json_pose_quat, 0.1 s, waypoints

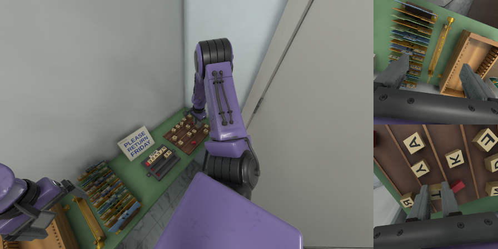R 339 -590 39, 0 0 -100, 94 -34 0, 23. L 420 59 212, 0 0 -100, 0 100 0, 94. Base. Head -58 46. Camera 93 -69 632, 37 -59 -72, -85 -53 0
{"right": {"position": [0.339, -0.590, 0.039], "rotation": [0.001, 0.820, 0.573, 0.001], "gripper": 0.023}, "left": {"position": [0.420, 0.059, 0.212], "rotation": [0.000, 0.000, -1.000, 0.000], "gripper": 0.094}, "base": [0.000, 0.000, 0.000], "head": [-1.011, 0.802]}

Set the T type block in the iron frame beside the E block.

{"right": {"position": [0.340, -0.580, 0.059], "gripper": 0.013}, "head": [-1.005, 0.802]}
